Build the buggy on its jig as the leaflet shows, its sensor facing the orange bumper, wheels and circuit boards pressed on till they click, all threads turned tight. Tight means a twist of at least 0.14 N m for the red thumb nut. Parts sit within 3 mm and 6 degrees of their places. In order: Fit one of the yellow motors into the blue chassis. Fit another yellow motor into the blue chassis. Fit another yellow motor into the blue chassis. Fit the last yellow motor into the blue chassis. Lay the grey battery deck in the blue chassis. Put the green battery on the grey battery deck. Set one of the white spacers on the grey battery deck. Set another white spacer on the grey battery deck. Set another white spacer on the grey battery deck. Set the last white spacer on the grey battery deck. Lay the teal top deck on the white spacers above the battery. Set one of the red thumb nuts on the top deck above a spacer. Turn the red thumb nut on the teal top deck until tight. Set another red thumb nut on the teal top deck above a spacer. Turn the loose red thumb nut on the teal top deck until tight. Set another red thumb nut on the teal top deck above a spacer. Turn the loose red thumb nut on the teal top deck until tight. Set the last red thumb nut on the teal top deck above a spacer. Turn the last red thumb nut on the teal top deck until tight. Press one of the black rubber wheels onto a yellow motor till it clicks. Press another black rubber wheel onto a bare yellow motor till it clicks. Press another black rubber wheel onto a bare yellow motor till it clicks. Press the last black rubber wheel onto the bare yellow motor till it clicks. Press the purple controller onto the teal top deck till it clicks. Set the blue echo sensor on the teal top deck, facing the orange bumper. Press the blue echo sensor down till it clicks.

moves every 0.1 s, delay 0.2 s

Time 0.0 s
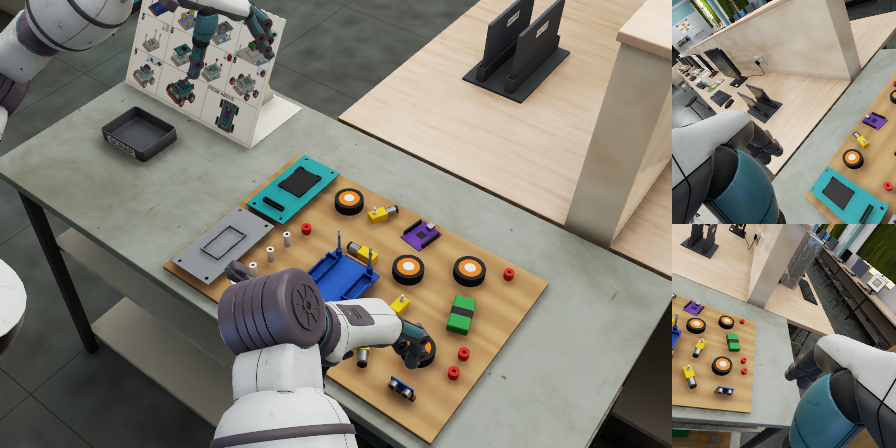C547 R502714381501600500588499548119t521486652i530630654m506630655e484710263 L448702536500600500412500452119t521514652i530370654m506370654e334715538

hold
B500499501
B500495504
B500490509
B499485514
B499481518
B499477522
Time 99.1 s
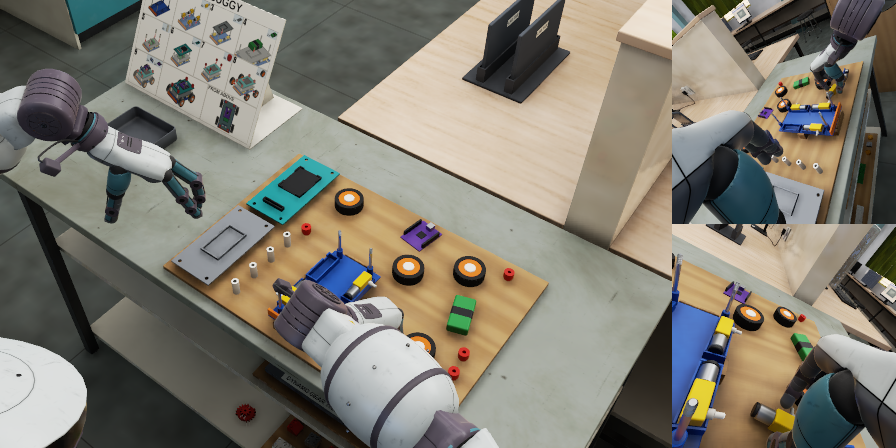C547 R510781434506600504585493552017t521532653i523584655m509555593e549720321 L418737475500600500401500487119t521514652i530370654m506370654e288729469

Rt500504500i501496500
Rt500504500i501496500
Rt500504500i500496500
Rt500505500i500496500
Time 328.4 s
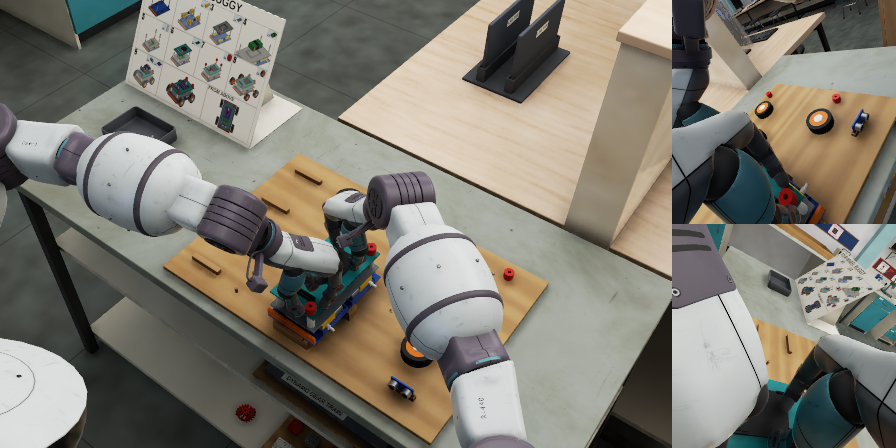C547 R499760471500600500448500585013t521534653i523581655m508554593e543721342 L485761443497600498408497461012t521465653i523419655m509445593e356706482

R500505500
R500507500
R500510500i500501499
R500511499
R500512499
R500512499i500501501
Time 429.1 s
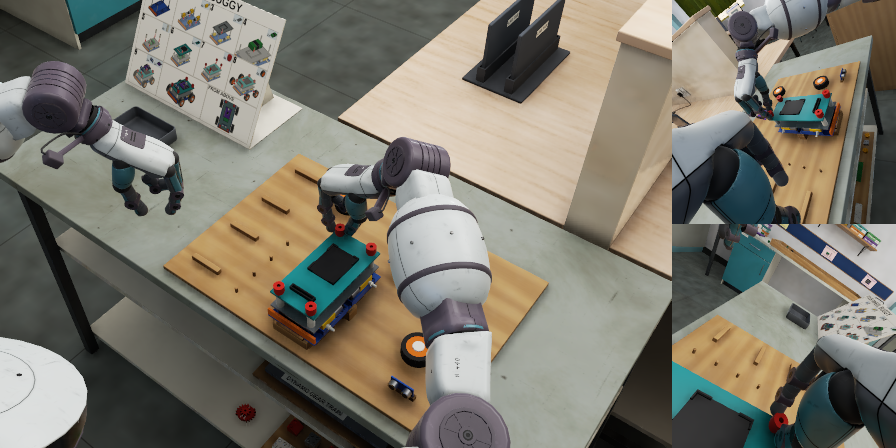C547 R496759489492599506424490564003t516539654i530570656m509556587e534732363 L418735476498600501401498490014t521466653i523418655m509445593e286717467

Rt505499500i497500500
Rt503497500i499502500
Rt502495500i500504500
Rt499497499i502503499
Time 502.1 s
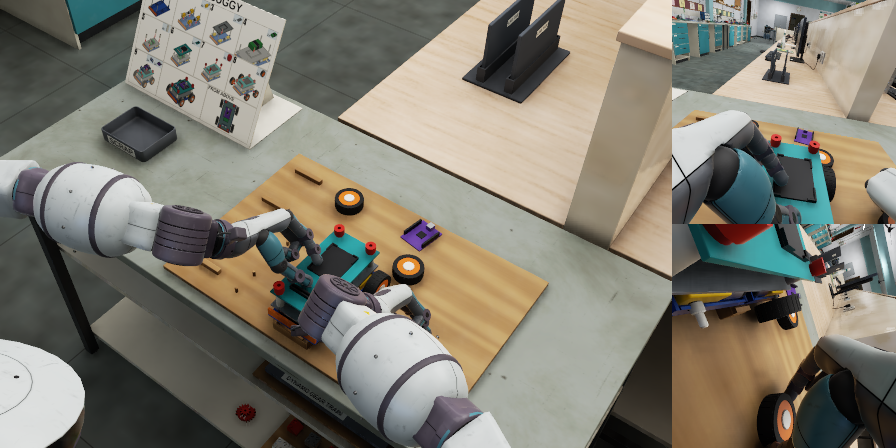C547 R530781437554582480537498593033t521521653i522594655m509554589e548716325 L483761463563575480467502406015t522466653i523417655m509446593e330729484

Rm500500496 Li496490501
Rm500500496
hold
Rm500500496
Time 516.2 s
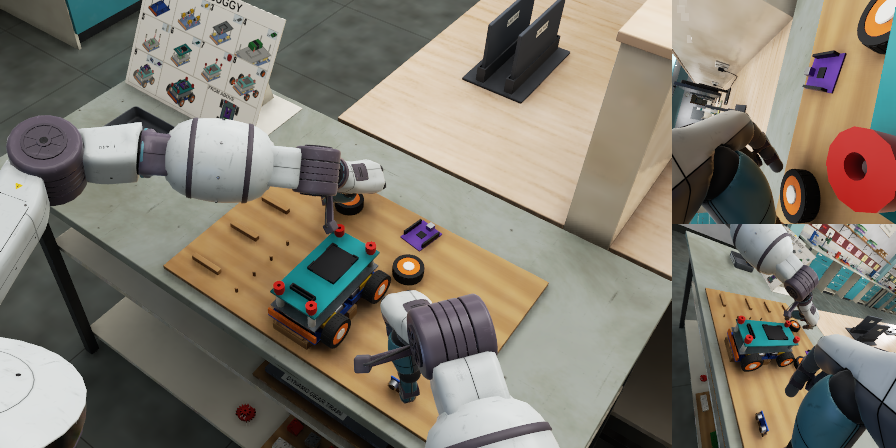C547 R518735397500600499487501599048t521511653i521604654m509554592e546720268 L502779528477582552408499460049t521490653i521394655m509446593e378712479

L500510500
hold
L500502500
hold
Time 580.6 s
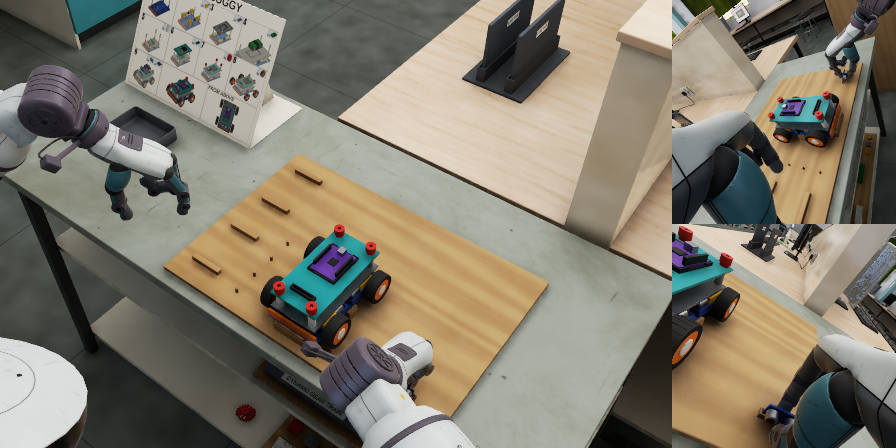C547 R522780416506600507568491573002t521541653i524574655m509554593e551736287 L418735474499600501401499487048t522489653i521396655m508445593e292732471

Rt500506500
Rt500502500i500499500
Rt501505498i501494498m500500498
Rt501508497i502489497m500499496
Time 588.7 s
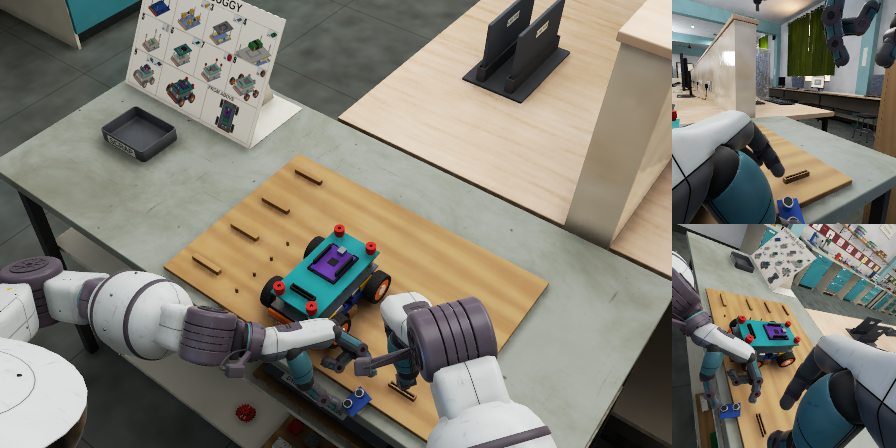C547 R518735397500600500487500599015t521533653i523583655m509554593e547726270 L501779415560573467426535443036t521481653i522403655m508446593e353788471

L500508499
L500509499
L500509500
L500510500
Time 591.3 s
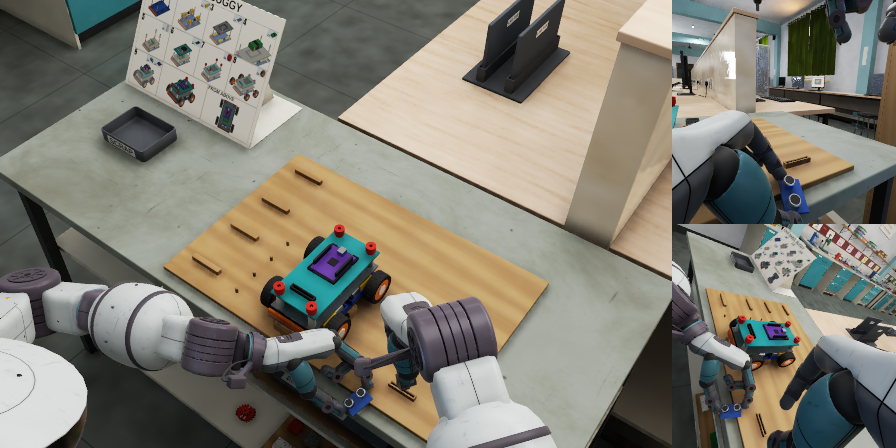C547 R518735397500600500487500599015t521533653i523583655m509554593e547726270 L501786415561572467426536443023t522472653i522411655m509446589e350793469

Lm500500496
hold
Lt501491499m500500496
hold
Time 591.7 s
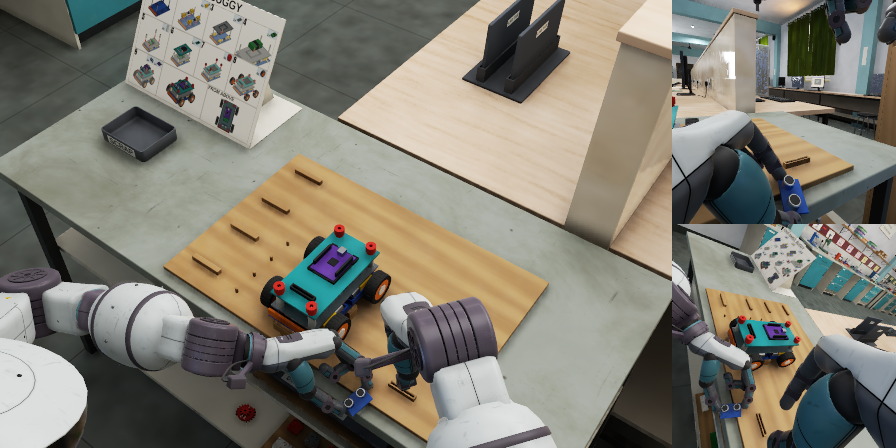C547 R518735397500600500487500599015t521533653i523583655m509554593e547726270 L501786415561572467426536443023t521472653i522411655m509446584e350793469

L500500500m500499497
L502494501e504492504
L505486503
L507475503t501491498i501510498m500499498
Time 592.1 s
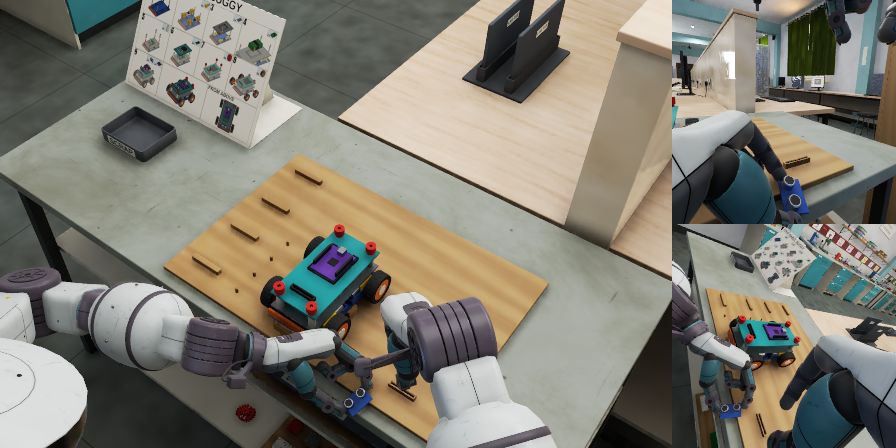C547 R518735397500600500487500599015t521533653i523583655m509554593e547726270 L501786415560572467426535443023t521472653i522412655m509446580e350793469

L506468502t501494499i501507499m500499499
L503458501t501495499i501505500m500500501e516474512
L500451502502500500500m500501503e515467514
L498451504505502501500t501493499i501507499e511461515
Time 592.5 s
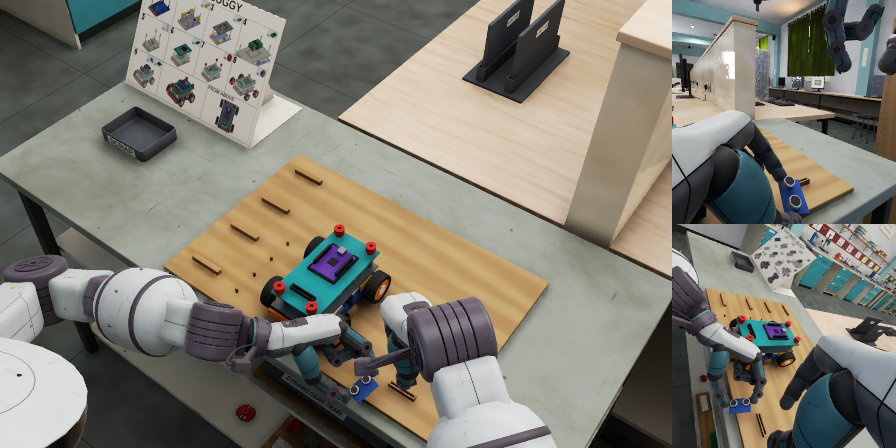C547 R518735397500600500487500599015t521533653i523583655m509554593e547726270 L504773416560573467426535443024t522473653i522412655m509444579e357784473

L495458507509505502500t500495499i500506499m500500502e504458515
L492471512516509503500t500494499i500507499m500500502e494456516
L489483517521512504500e485456515
L487490519524514505500i501506499
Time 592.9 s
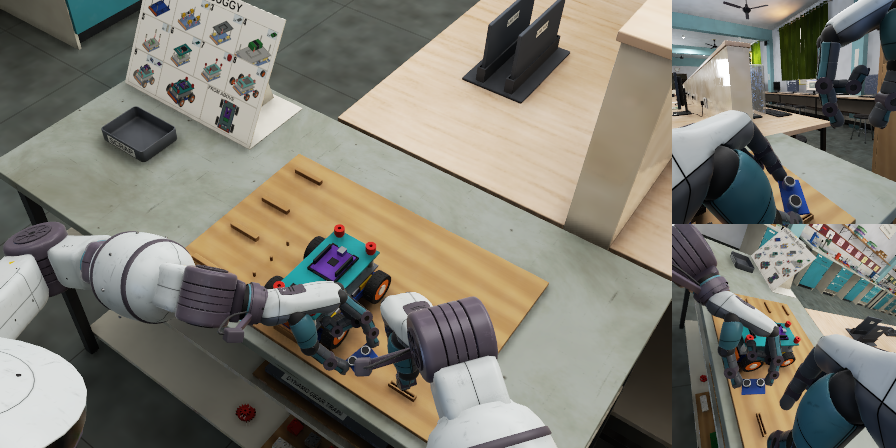C547 R518735397500600500487500599015t521533653i523583655m509554593e547726270 L502757418558577471423539450024t522473653i522412655m509445582e359772478

L485492520526514506500t500493499i501507499
L485494520527515506500t500492499i501508499m500500498
L485494520527515506500t501491498i501509498m500499497
L485495521527515506500t501490498i501510498
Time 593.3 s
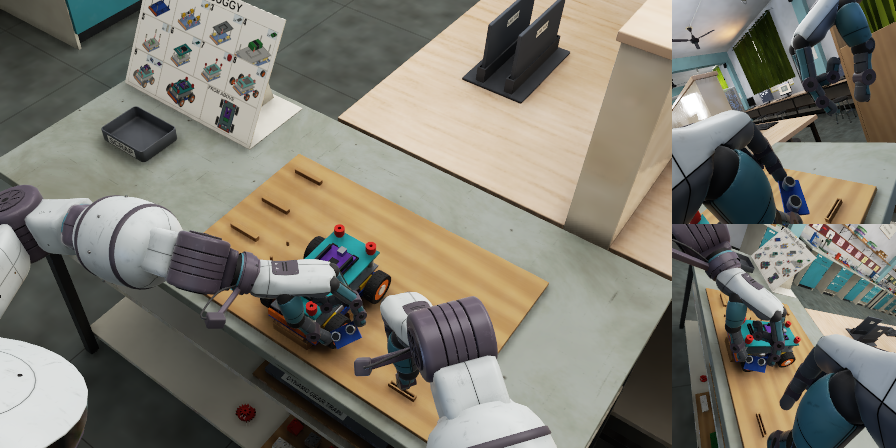C547 R518735397500600500487500599015t521533653i523583655m509554593e548726270 L496753427548587491413546482024t521473653i522412655m509445583e353754483

L485495521527515506500t501489498i501511498m500499498e483466502
L485495520527515506500e483468501
L485495520527515505500m500500499e483471500
L484496520527515506500t501491499i501509499m500500499
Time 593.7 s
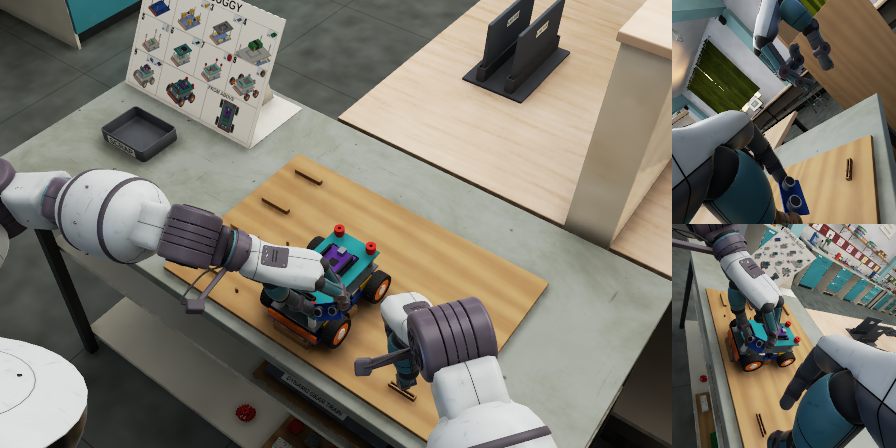C547 R518735397500600500487500599015t521533653i523583655m509554593e547726270 L490751437542589518410539519024t521473653i522412655m509444580e345740485

L484497520526514506500t501490498i501510498
L486497518524513506500t501489498
L488499516521512505500t501490498i501509498
L491505512515508504500i501510498
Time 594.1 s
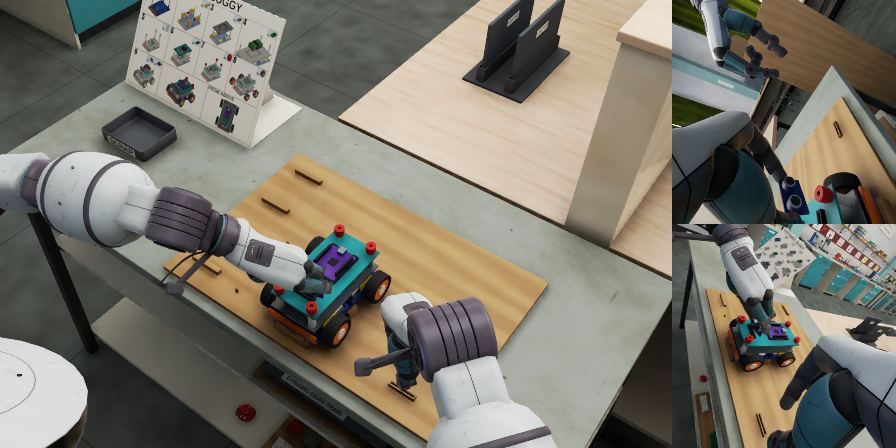C547 R518735397500600500487500599015t521533653i523583655m509554593e547726270 L483749446542580542415519549024t521473653i522412655m509444579e338729484

L494512508509505502500t501493499i501507499
L497517503504502501500t501495499i501505499m500500502
L499517501m500501503
L500511500t500494499m500501503
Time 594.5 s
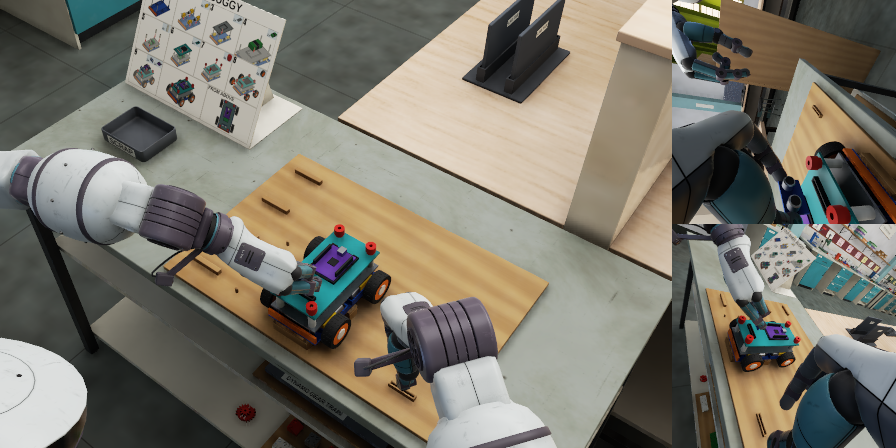C547 R518735397500600500487500599015t521533653i523583655m509554593e547726270 L480753451544573553421504561024t522473653i522412655m509444579e333728484

Lm500501503
Lt500493499i501507499
Lt500492499i501508499m500499500
Lt501491499i501509499m500499498
Lt501490499m500499497
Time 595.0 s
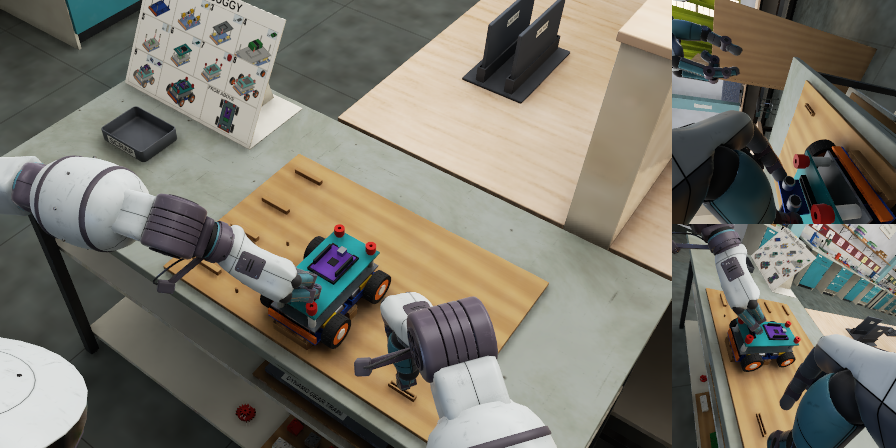C547 R518735397500600500487500599015t521533653i523583655m509554593e547726270 L480755451544573553420504560024t522473653i522412655m509445582e333730484

L500500500501501500500t500494499i500506499
Lt500495499m500501501e498497500
L501501499500501499500m500501502
L501503499m500501503
L500505500
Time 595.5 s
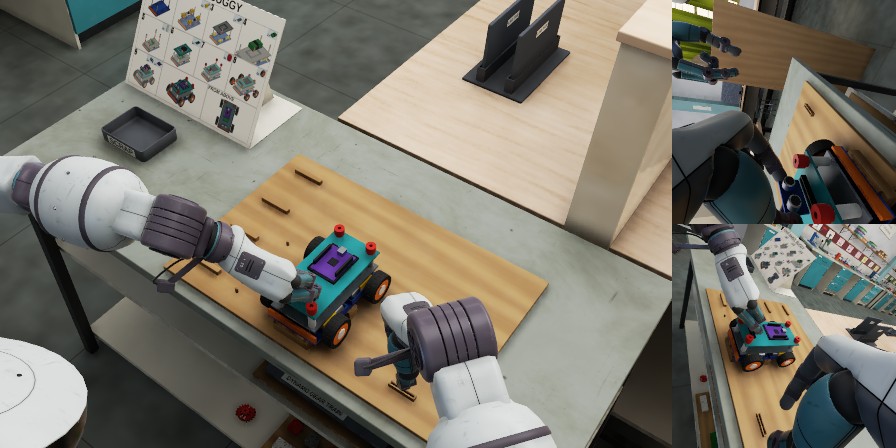C547 R518735397500600500487500599015t521533653i523583655m509554593e547726270 L480755451545572553421504561024t522473653i522412655m509445581e333729484

L500506501
L500506500
L500505500
L499503500
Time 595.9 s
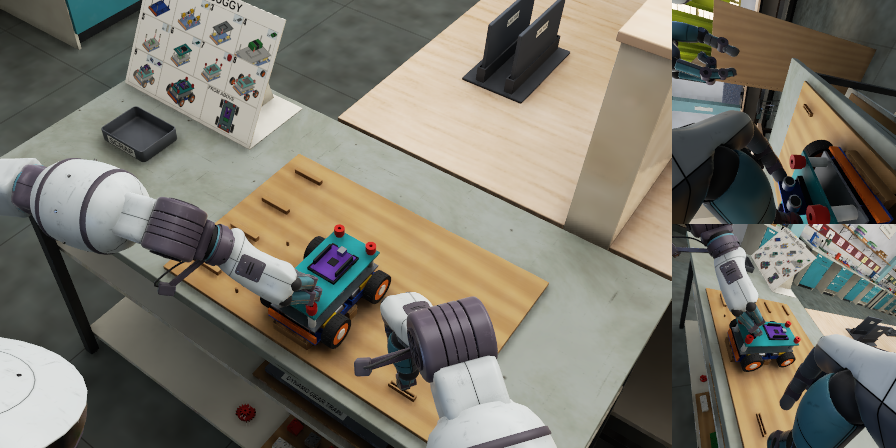C547 R518735397500600500487500599015t521533653i523583655m509554593e547726270 L480758451545572553421505562024t522473653i522412655m509446583e333730484

hold
L500501500
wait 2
Lt500497500i500503500
Lt500499500i500499500
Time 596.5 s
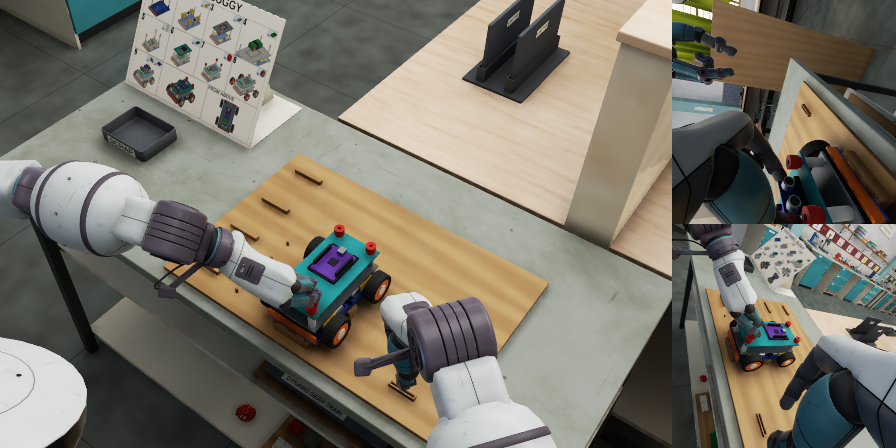C547 R518735397500600500487500599015t521533653i523583655m509554593e547726270 L480758451545572553421505562024t521473653i522412655m509446583e332731484

Lt500501500
Li500499500
Lt500501500
Lt500502500i500499500
Lt500505500i499495500
Lt500508500i499492499m500500505
Lt501506500m500500507
Lt501503500m500500507
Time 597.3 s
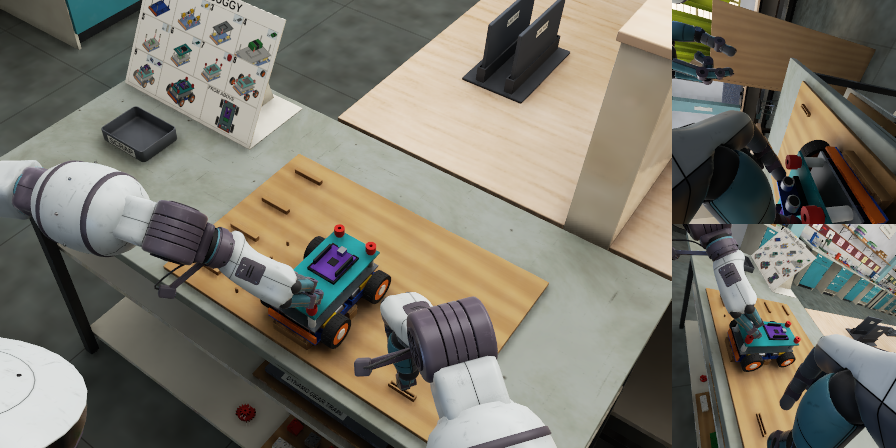C547 R518735397500600500487500599015t521533653i523583655m509554593e547726270 L480759451545572553421505562031t521477653i521407655m509446584e332731484

Li500499500m500500505
hold
hold
hold
L500494500
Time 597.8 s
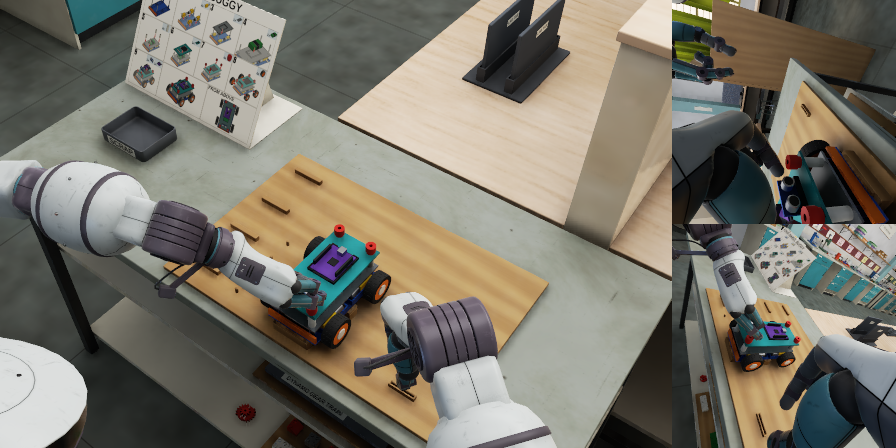C547 R518735397500600500487500599015t521533653i523583655m509554593e547726270 L480759451545572553421505562038t522482653i521402654m509446592e332731484

L500487500
L500479500499500501500
L500476501497499503500e504482500
L499480503492497506500e505481500
L498489505486495509500t499498500i500502500
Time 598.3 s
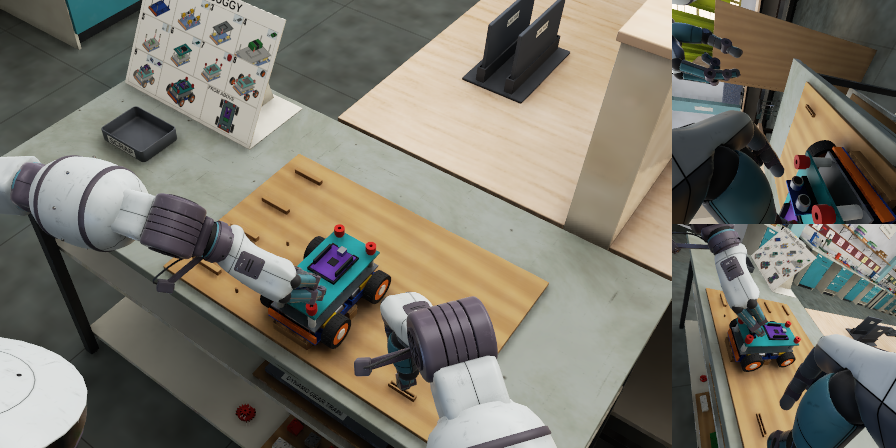C547 R518735397500600500487500599015t521533653i523583655m509554593e547726270 L480754451545572552421504562038t522482653i521402655m509446593e333729484

L497495507480492513500t500494500i501505500
L496498509477491516500t500491500i501508500
L496499510475491517500t500489500i501510500
L496499509476491516500t500501500i500501500e514496501
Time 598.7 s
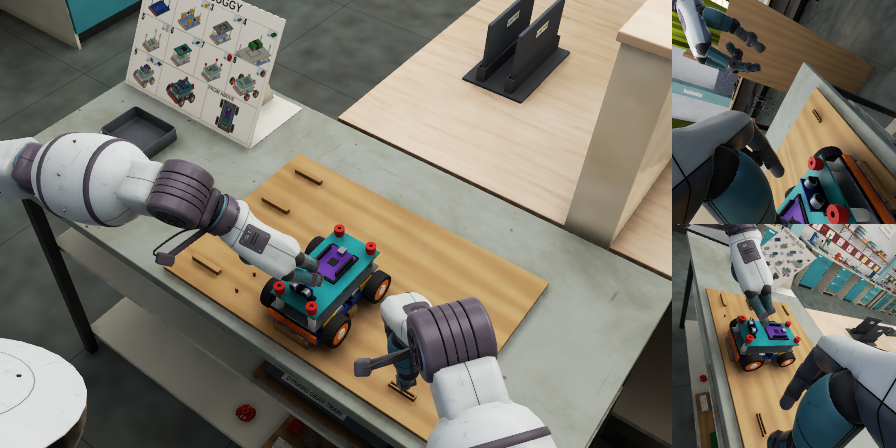C547 R518735397501600500487500599015t521533653i523583655m509554593e547726270 L479749452532586540417505555035t521480653i521404655m509446592e336723484

L497500509479492514500t500497499i500504499m500500499e514495500
L498501507483493512500t500501500i500501500m500500501
L498504504489495508500t500496500i500504500
L498510502495498504500t500497501m500500501
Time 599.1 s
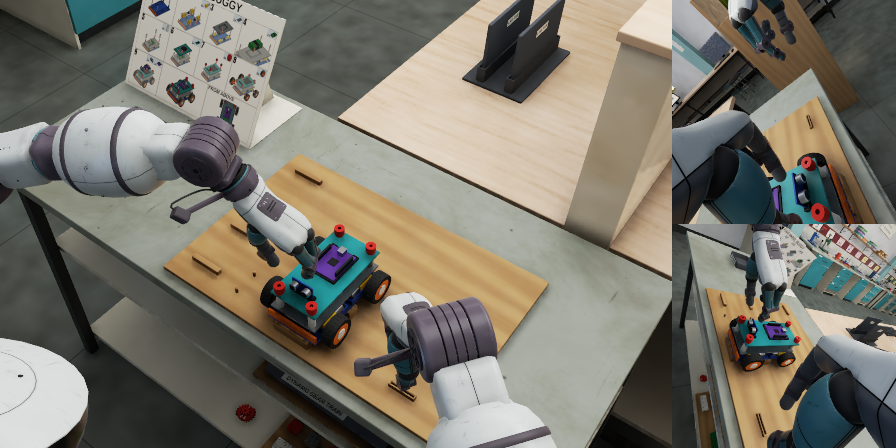C547 R518736397500600500487500599015t521533653i523583655m509554593e548726270 L476749455507599511410502543026t521474653i522410654m509446592e342721484

Lt500496500i500504500
L500503500t500499500i500500501
L500500500500500500500t500496499i500504500m500500499
Lt500499500i500501500m500499500
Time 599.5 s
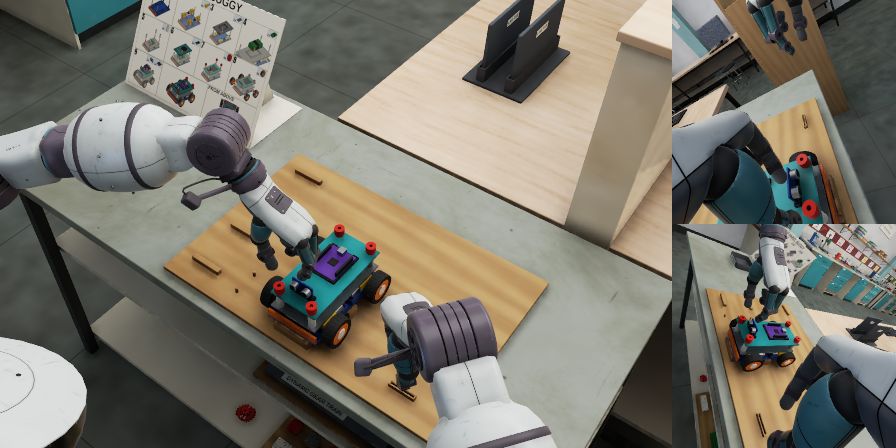C547 R518735397500600500487500599015t521533653i523583655m509554593e547726270 L475752456499600501408499539020t522470653i522414654m509446593e344723484

L500501500t500498500i501503500
L499504500t499500500i500501500
L498508499t500499500
L498509500
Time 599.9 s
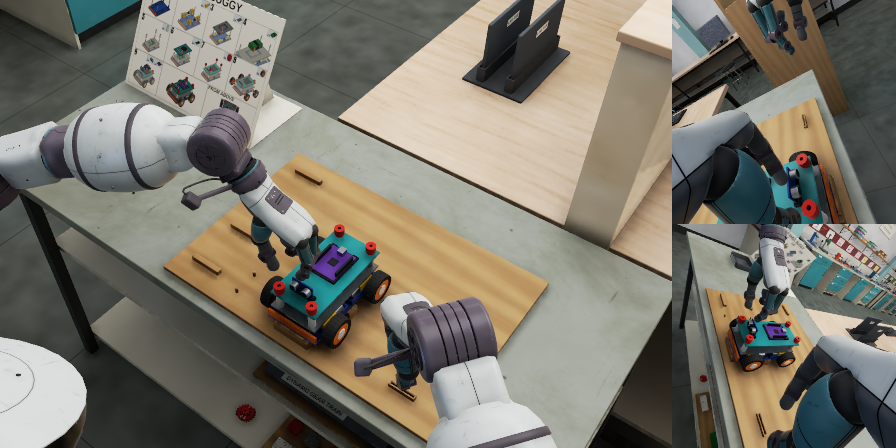C547 R518735397500600500487500599015t521533653i523583655m509554593e547726270 L475752456499600501408499539017t522468653i523416655m509445593e344723484

L499508500i500499500m500501500
L500510500i500499500
L500511501
L500511501
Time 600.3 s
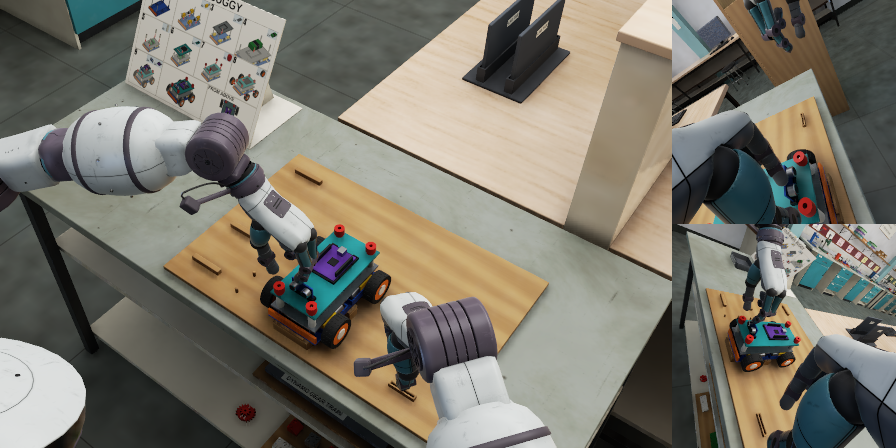C547 R518735397500600500487500599015t521533653i523583655m509554593e547726270 L474754455500600501408500539015t521467653i523418655m509445593e343724484

L499511501
L499512501i500497501
L499513501
Li499497501
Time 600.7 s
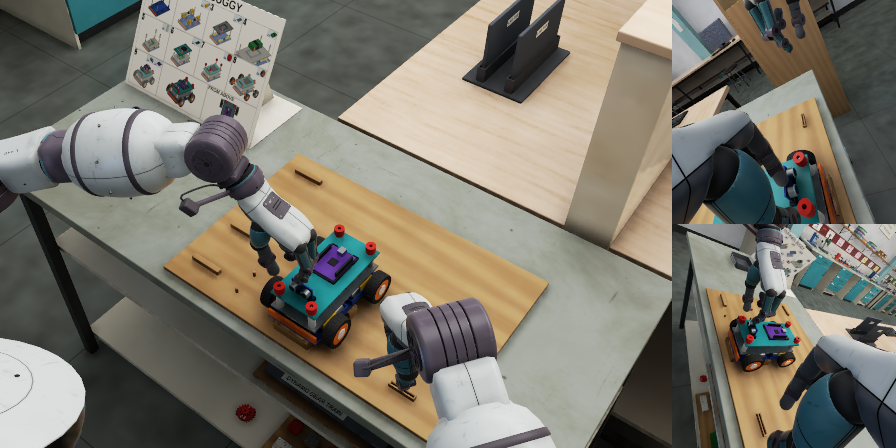C547 R518735397501600500487500599015t521533653i523583655m509554593e547726270 L475754455501600500408501539015t521467653i523418654m509446593e342725484

Li499496501
L500514501i499496502
hold
Li499495502
hold
Li499494501
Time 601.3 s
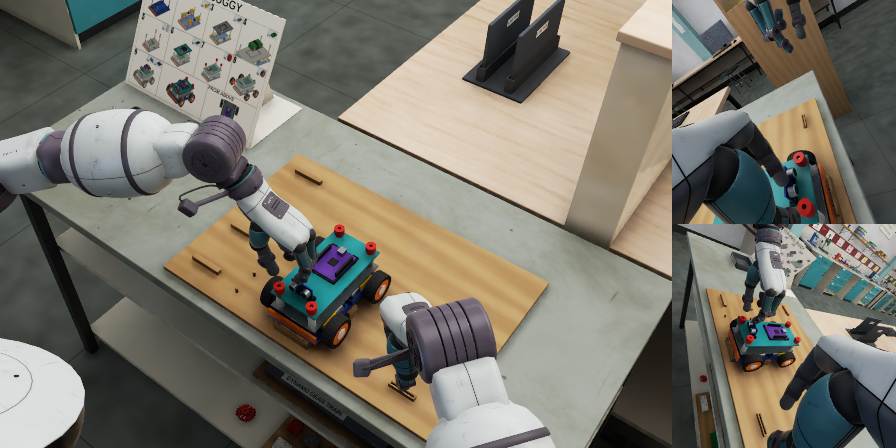C547 R517735397501600500487500599015t521533653i523583655m509554593e547726270 L474754455502600500408502539015t521467653i523418655m509446593e342725484

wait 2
Rt500497500i499503500 L500501501i499493501
Rt500494500i499507499 L500489501t500502500i499492501
Rt500491500i499509499 L497479502501498502500t500505500i499489501
Rt500489500i499511500 L489474504501496501500t500508500i499494499
Rt500488500i499511500 L475477508500493501500t500510500i499494499e478486497
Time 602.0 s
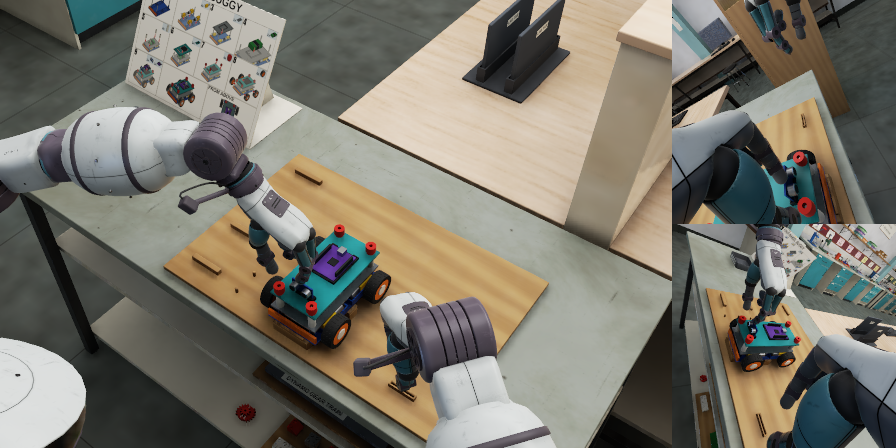C547 R518735397500600500487500599019t521531653i522586655m509554593e547726270 L474753455500600500408500539018t521467653i522412656m509446593e343724484

Rt500488500i499511500 L463484512500491501500t500511500i500494499e462491496
Rt500489500i500510500e500500500 L452487517500488501500t500512500i500492500e451494493
Rt500489500i500510500 L445486519500485501500t500512500i500490500e442496489
Rt500489500i500511500 L442482520500484501500t500512500i500489500e440493485
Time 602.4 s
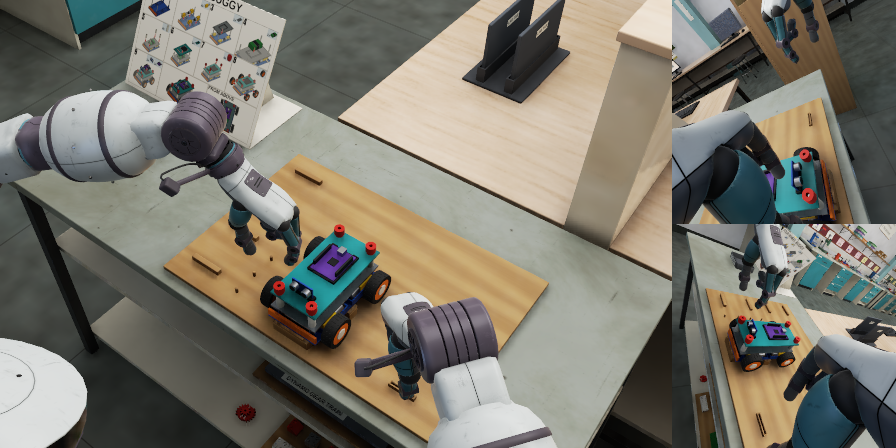C547 R518735397500600500487500599039t521517653i521599655m509554593e548726270 L465743459499600501405499530032t521478653i521404655m509446593e334720483

Rt500488500i500511500 L441484518500485501500t500512500i500489500e443498483
Rt500488500i500511500 L443485519500485501500t500511500i500489500e447499481
Rt500488500i500511500 L446486519500485501500t500511500i500489500e451500480
Rt501489500i501510499 L453488517500487502500t500511500i500489500e460500482
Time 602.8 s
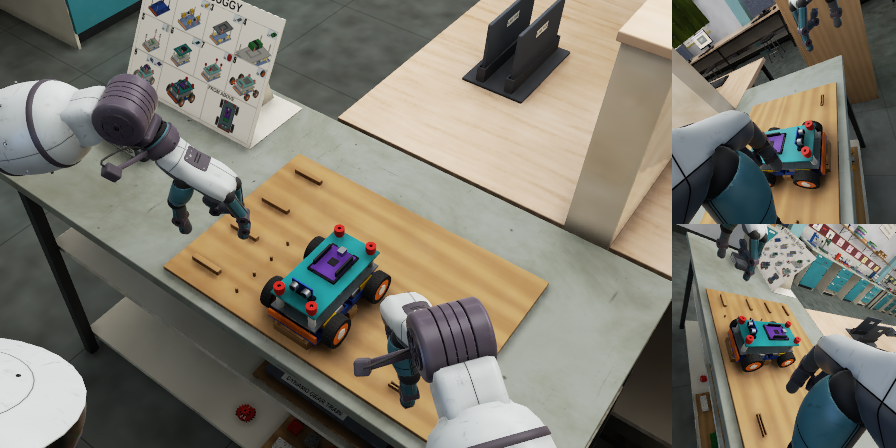C547 R518735397500600500486500599060t521504653i521613655m509554593e547726270 L441737467499600501400499509054t521493653i521391655m509446593e309718478

Rt501491499i501509498 L463491513500490502500t500511500i500490499
L477498508500494501500t500510499i500491498
Ri500503499 L489506504500497501500
hold
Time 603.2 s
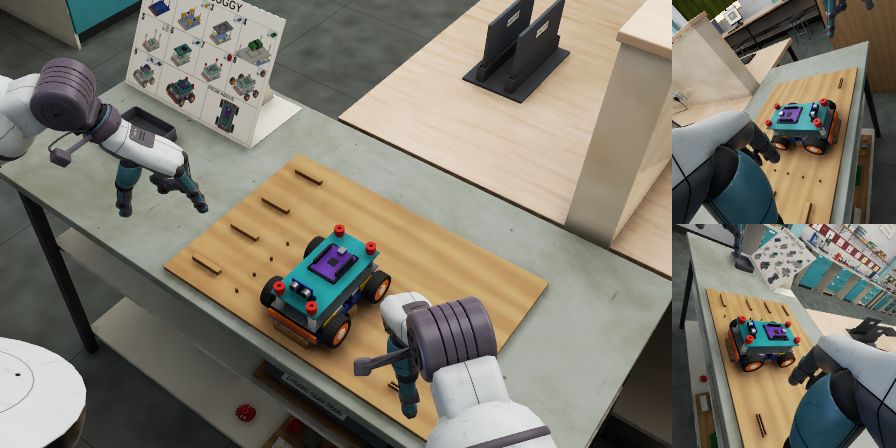C547 R518735397500600500487500599081t522489653i522627654m509554593e547725270 L421732474498600500401498490076t521507653i521376654m509446593e291719470

L500503501
L500500500t500501500
hold
hold
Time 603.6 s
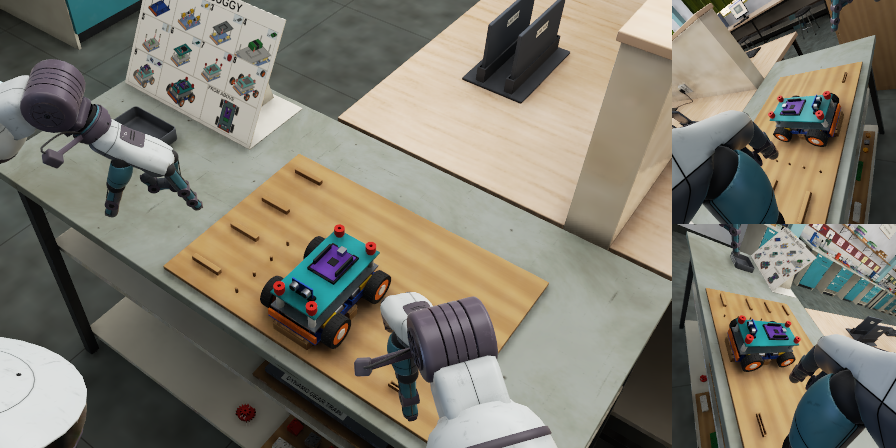C547 R518735397500600500487500599085t522487652i522630653m509554593e547725270 L418733475497600500401497487084t521513652i521371653m509446593e288720468

hold
hold
hold
hold
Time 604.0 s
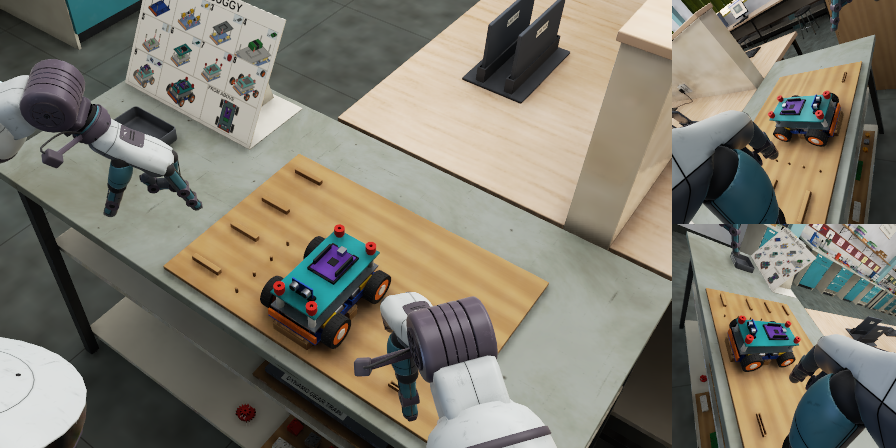C547 R518735397500600500487500599085t522487652i522630653m509554593e547725270 L418733475497600500401497487085t521514652i521371653m509446593e288720468

hold
hold
hold
hold
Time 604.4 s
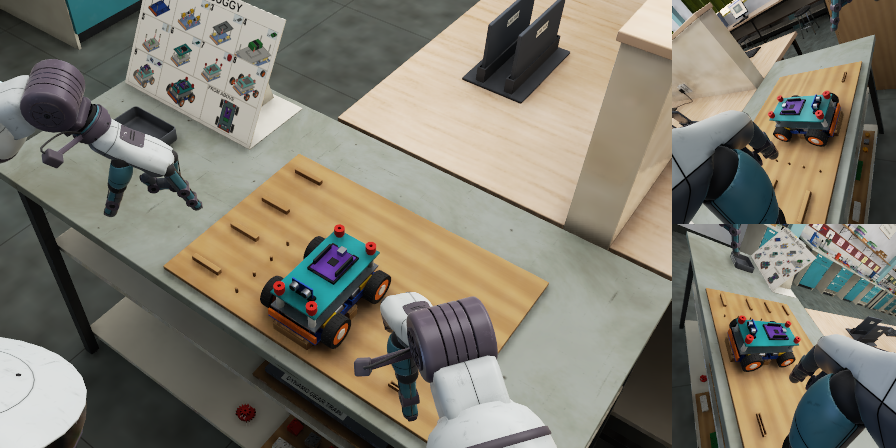C547 R518735397500600500487500599085t522487652i522630653m509554593e547725270 L418733475497600500401497487085t521514652i521371653m509446593e288720468

hold
